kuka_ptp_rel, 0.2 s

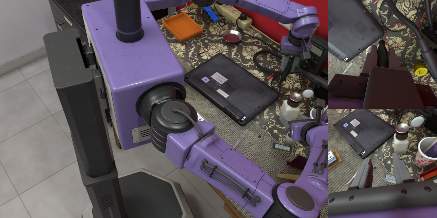R joints 86 66 71 103 -26 -41 111, 512 -168 178, 20 79 -58, 97 -24 0, 42. L joints 92 1 64 40 86 90 -108, 640 58 162, 0 0 -100, 89 -46 0, 23. Torso joints 785. Base. Camera -107 -685 1096, 21 59 -78, 94 -34 -1

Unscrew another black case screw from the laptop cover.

L: PTP_REL {A1 -0.06, A2 -0.25, A3 0.13, A4 -0.10, A5 0.15, A6 -0.51, A7 -25.22}
L: GRIP(0.3)
